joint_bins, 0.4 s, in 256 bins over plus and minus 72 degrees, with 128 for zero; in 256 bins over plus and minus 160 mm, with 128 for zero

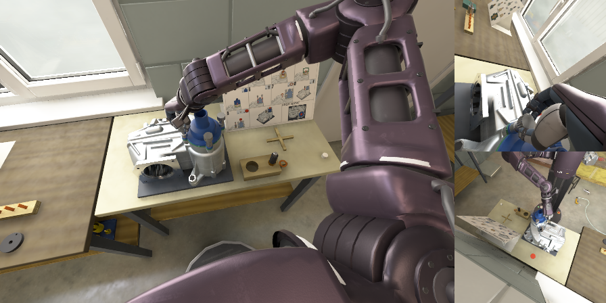R joints 111 34 -118 118 63 -46 63, 480 -23 961, -1 -1 -100, 83 56 -1, 17, tips 11 25 103, 20 54 104, 5 55 104, -8 34 50, -18 34 45. Torso joints 641. Base. Head -20 57. Camera 117 -27 1349, 52 -19 -84, -34 -94 0

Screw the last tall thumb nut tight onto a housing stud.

133 106 124 127 132 87 204 0 128 128 128 128 128 128 128 128 128 128 128 127 128 128 127 129 128 128 128 128 128
